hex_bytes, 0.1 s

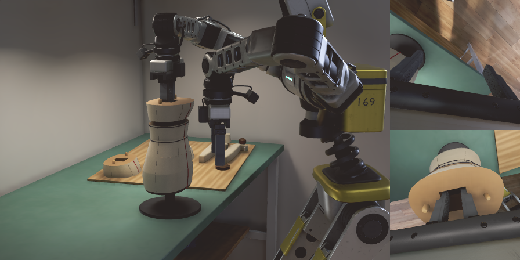R -73 239 1469, 0 100 0, 38 0 92, 22. L 52 325 1290, 0 100 0, 4 0 -100, 110. Base. Camera 524, 0 20 98, 100 0 0

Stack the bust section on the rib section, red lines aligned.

7F7806806800800800BF9800800800800800800000800800800
